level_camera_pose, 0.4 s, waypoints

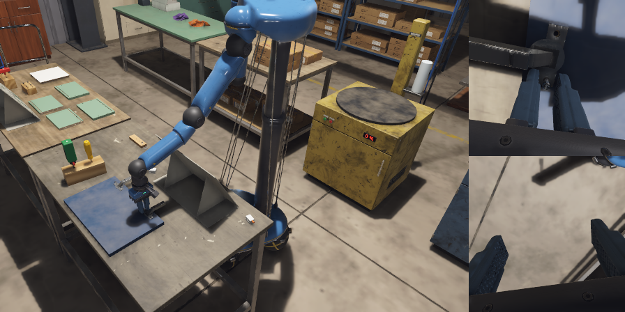R -9 1050 2309, 0 100 0, -7 0 -100, 94. L -354 1127 1139, 0 100 0, -72 0 -70, 20. Base. Camera 1166, 3 59 81, 100 -4 0
R498762827500600500493500400094 L411782535500600500428500430020 B500500500

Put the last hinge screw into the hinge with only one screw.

L411778535500600500428500430020
